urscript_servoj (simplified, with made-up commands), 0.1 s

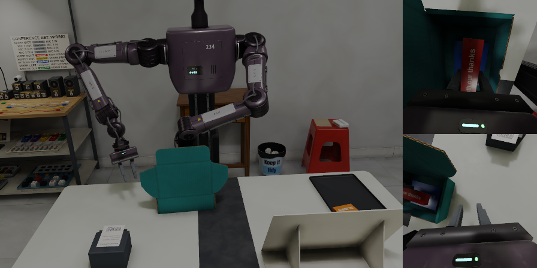R joints 62 96 -121 123 -12 -16 75, 287 -338 146, 33 20 -92, 35 -93 -8, 32. L joints 55 -3 -105 81 -67 -33 80, 270 -107 91, 0 -6 -100, -100 2 0, 38. Torso joints 875. Base. Camera 1555 -93 846, -92 5 -38, 7 100 -4
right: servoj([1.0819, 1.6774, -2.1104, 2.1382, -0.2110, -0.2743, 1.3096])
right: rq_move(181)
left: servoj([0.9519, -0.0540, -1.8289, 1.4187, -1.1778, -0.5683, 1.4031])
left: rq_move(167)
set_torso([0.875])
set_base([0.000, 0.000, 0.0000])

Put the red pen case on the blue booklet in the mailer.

right: servoj([1.0818, 1.6771, -2.1106, 2.1396, -0.2105, -0.2765, 1.3098])
left: servoj([0.9026, -0.1245, -1.8789, 1.2603, -1.1379, -0.5695, 1.3442])
left: rq_move(254)
set_base([0.000, 0.000, 0.0001])
